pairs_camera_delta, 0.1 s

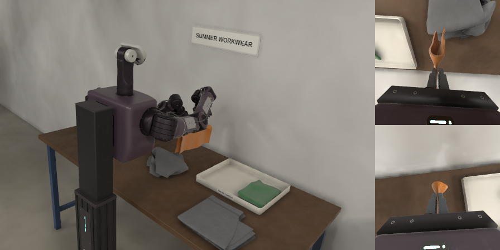R 111 -9 1995, 24 74 63, 71 31 -63, 4. L -14 27 1876, 24 74 63, -71 -31 63, 5. Base. Camera 1757, 8 -93 -36

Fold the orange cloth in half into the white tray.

R: position x=+1 y=+0 z=+1 rotation rx=-0.1 ry=+0.0 rz=+0.0 grip=+2 | L: position x=+1 y=+0 z=+0 grip=+2 | base forward=-2 left=-53 turn_left=+0.3
